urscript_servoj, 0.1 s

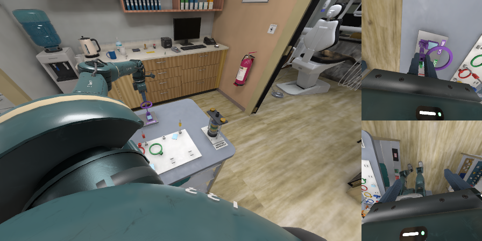R joints 134 56 -105 118 -59 98 -119, 351 -225 408, 0 0 -100, 0 -100 0, 110. L joints 84 75 -103 41 -76 76 -56, 373 709 149, 0 -1 -100, -35 -94 0, 14. Torso joints 483. Base. Head 46 44. Camera 85 59 595, 50 52 -69, 72 -69 0
servoj([2.3309, 0.9713, -1.8397, 2.0538, -1.0306, 1.7058, -2.0803]) # right
rq_move(0) # right
servoj([1.4584, 1.3112, -1.7983, 0.7114, -1.3236, 1.3328, -0.9798]) # left
rq_move(223) # left
set_torso([0.483])
set_base([0.000, 0.000, 0.0000])
set_head([0.8109, 0.7673])

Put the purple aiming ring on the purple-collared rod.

servoj([2.3301, 0.9645, -1.8393, 2.0494, -1.0293, 1.7053, -2.0786]) # right
servoj([1.4045, 1.2843, -1.7993, 0.6708, -1.2840, 1.3003, -1.0015]) # left
rq_move(238) # left
set_base([0.000, 0.000, -0.0001])
